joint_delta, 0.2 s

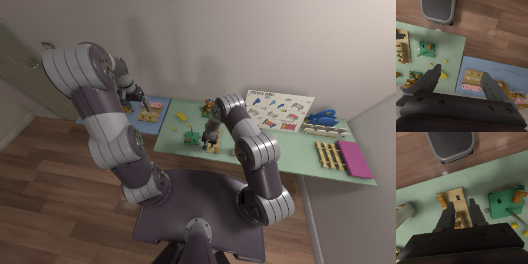R joints -28 53 26 89 1 12 33, 401 -8 84, 0 1 -100, 12 99 1, 35. L joints 27 22 6 99 0 53 -28, 419 376 383, 0 0 -100, 0 100 0, 94. Torso joints 806. Base. Camera 9 11 909, 50 7 -86, 14 -99 0

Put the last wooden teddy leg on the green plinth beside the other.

R551489529534472451442500 B500500500
